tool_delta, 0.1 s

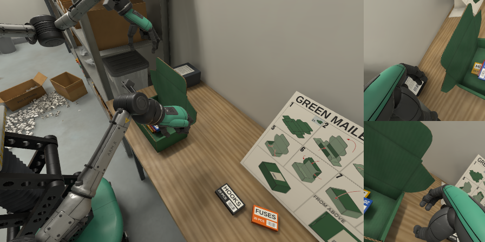R -18 455 400, 5 99 11, 88 -9 47, 40, tips 15 20 124, 24 74 125, 6 74 125, -10 40 66, -21 39 60. L -152 329 724, -10 100 0, -99 -10 -7, 65, tips 15 -6 124, 24 -87 126, 6 -87 125, -10 -40 66, -21 -39 59. Base. Camera 1394, 1 72 70, 100 -1 0

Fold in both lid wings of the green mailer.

R499502499500503501499t500501500i500499500m500499500r500500500l500500500 L500500502501502498499t500498500i500501500m500501500r500500500l500500500
